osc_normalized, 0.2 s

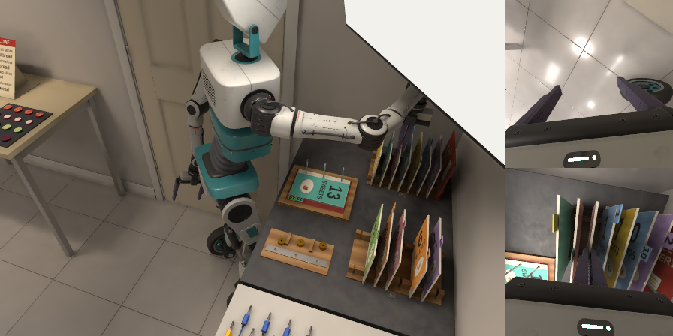R 587 -259 968, -2 1 -100, 76 -64 -2, 4. L -181 328 393, -34 0 -94, 94 3 -34, 128. Base. Camera -300 -1128 1860, 24 71 -67, 94 -34 -2

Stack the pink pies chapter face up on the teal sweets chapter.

[-0.001, 0.000, 0.018, 0.000, 0.000, 0.000, 1.00, 0.000, 0.000, 0.000, 0.000, 0.000, 0.000, -1.00, 0.000, 0.000, 0.000]
